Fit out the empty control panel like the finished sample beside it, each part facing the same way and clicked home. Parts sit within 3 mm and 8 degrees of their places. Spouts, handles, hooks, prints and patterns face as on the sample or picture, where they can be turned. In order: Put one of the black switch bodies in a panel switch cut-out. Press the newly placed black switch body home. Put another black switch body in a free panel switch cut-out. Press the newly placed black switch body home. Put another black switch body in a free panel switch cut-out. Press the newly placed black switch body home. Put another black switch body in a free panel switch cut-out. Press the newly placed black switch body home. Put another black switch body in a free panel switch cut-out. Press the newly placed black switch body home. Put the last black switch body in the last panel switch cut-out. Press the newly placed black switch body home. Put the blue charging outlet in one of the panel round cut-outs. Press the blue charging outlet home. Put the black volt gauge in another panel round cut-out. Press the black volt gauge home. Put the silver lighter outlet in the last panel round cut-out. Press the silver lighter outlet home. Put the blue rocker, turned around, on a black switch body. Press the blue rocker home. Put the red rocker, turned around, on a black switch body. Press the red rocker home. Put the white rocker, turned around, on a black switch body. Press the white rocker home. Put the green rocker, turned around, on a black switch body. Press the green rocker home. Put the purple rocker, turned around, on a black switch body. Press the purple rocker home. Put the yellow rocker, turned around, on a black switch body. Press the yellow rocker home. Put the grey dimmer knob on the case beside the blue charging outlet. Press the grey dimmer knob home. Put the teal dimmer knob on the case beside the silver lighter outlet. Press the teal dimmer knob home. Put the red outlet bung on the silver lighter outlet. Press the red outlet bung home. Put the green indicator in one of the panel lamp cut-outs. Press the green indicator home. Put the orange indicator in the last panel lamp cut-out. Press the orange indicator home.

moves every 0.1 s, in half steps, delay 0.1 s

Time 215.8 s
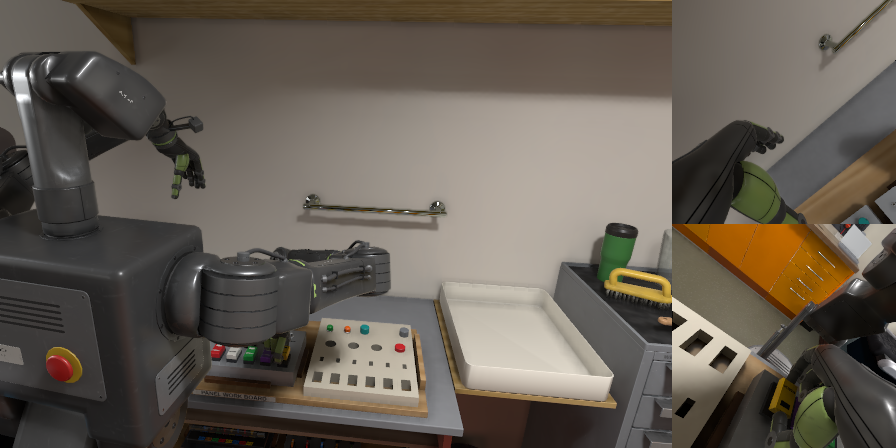C519 R470656458500600499489499401021t516522606i517571608m506545563r490542556l478541551e515587429 L407567505500600500478500402096t515512623i521394624m504394625r487393622l472396602e335553462

R500508498
R500506498
hold
hold
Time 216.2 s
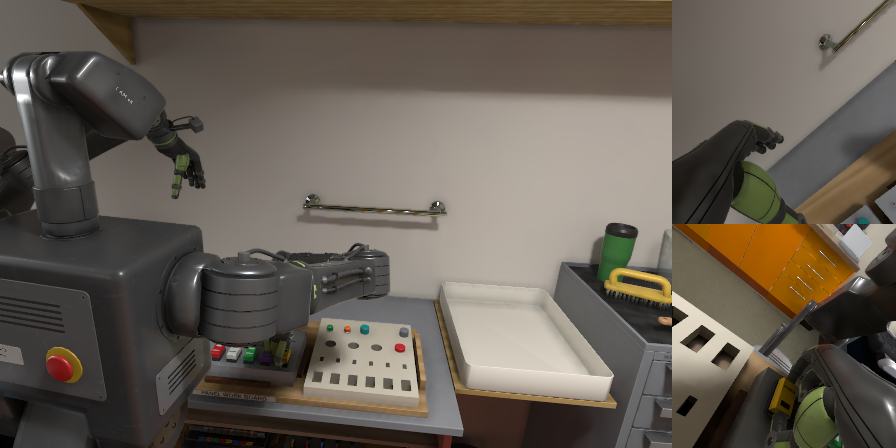C519 R470658458499600499489499401021t516522606i517571608m506545563r490542556l478541551e515588429 L407567505500600500478500402096t515512623i521394624m504394625r487393622l472396602e335553462

Rt501505499i501493498r500501500
Rt500502499i500497499
Rt500499500i500501500r500499500
R500500498t499497500i500503500r500499500
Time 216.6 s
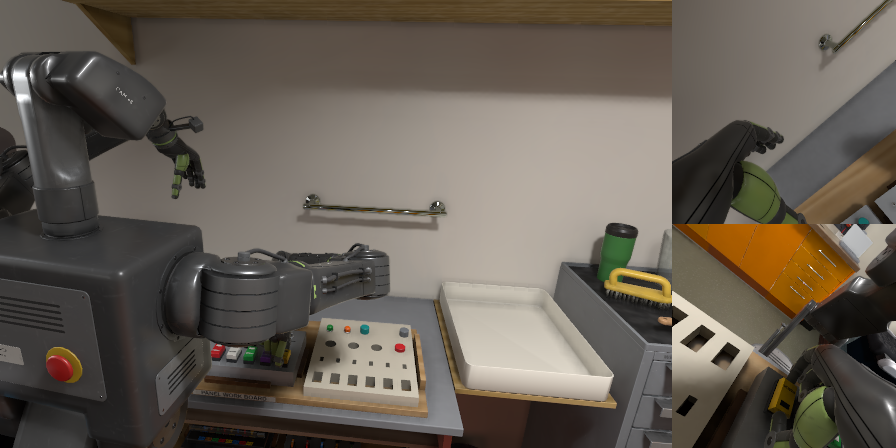C519 R470658458499600499489499401022t517522606i517571608m506545563r490543556l478541551e515588429 L407567505500600500478500402096t515512623i521394624m504394625r487393622l472396602e335553462

Rt499496500i500503500
hold
Rt500499500m500499503r500499502l500499501
R500496498i500501500m500499506r500499504l500499503
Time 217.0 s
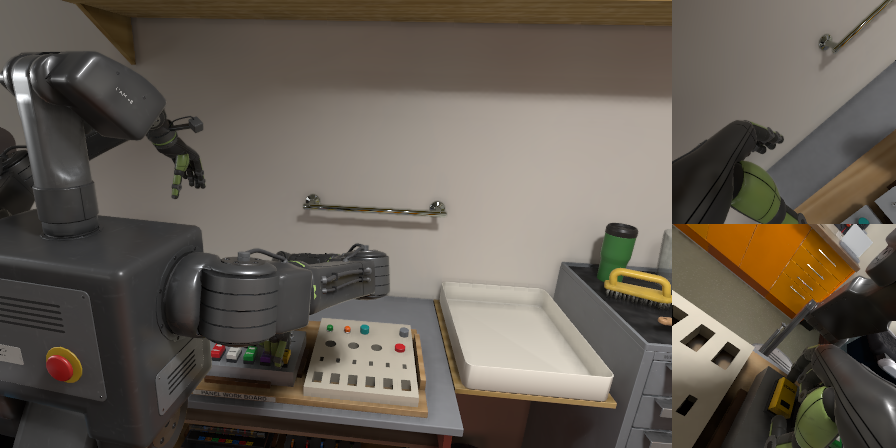C519 R470658458499600499489499401027t516518606i517575608m506545563r490542556l478541551e515588429 L407567505500600500478500402096t515512623i521394624m504394625r487393622l472396602e335553462

R500494498l501497504
R500484498m500500506r500500506l501499505
R502474496m500500505
R499478484m500500505r500500504l500500502e510484497
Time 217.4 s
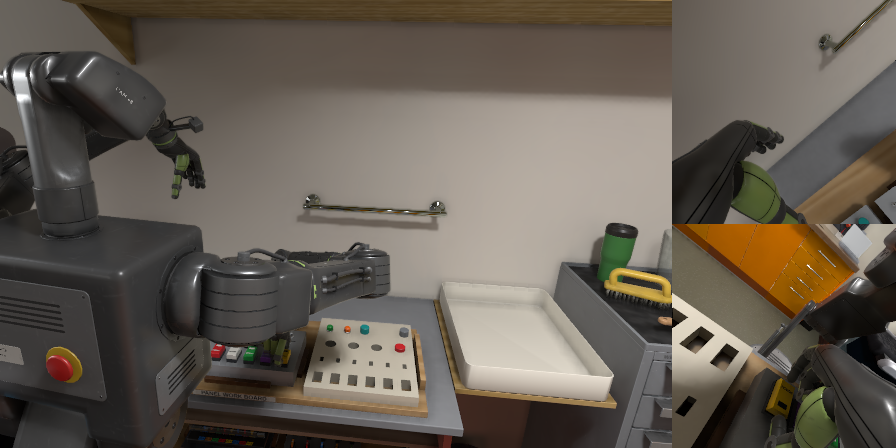C519 R470656458499600499489499401027t516518606i517575608m507544570r490540562l479539556e515587429 L407567505500600500478500402096t515512623i521394624m504394625r487393622l472396602e335553462

R497488468502500498500l500500502
R497498468r500500502
R498504478l500500502
R499512488
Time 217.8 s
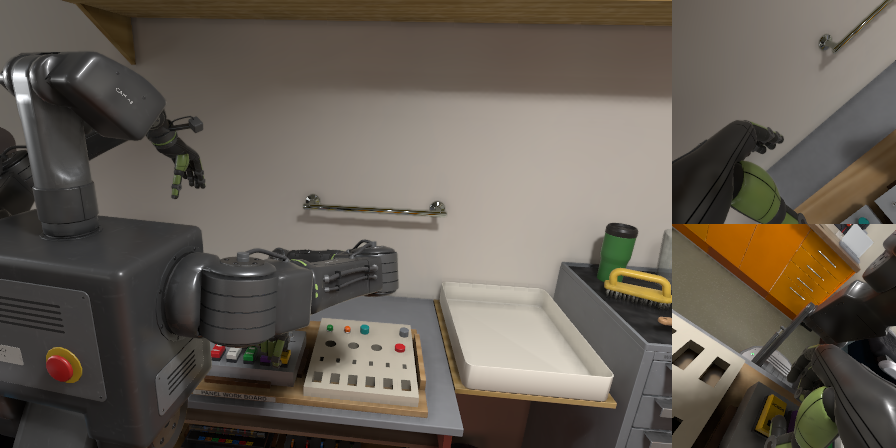C519 R470654453500600500489500401027t516518606i517575608m506544574r490541566l479539559e518585427 L407567505500600500478500402096t515512623i521394624m504394625r487393622l472396602e335553462

R499518494
R500520496
R502524496
R501528494
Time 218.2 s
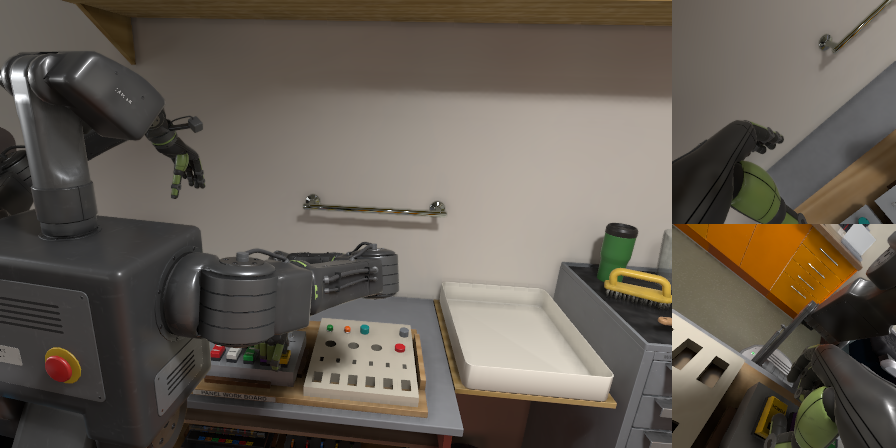C519 R469656452500600502489502401025t517520605i517575608m506544574r490541566l478539560e519586427 L407567505500600500478500402096t515512623i521394624m504394625r487393622l472396602e335553462

R501530494t500497502
R501530492
Rt499496502
hold
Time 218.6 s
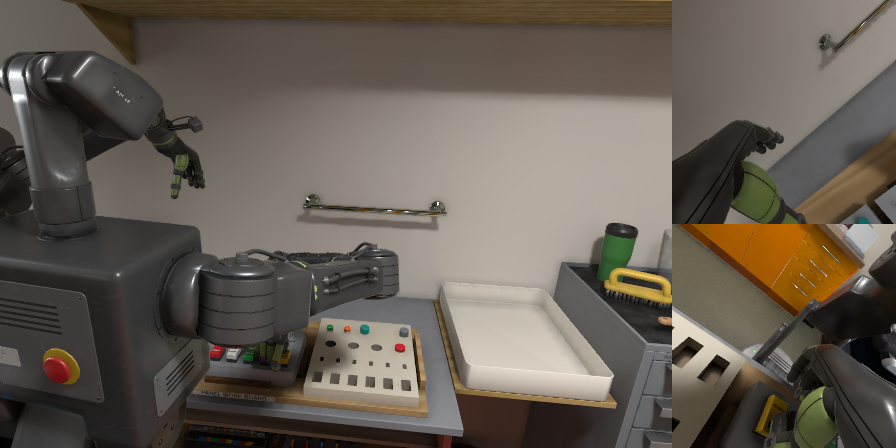C519 R469656452500600503488503401024t517520605i517575608m506544574r490541566l478539560e519586427 L407567505500600500478500402096t515512623i521394624m504394625r487393622l472396602e335553462

Rt499495503
Rt499495503
R501512492t499494503
R501490494
R514482503494514501500
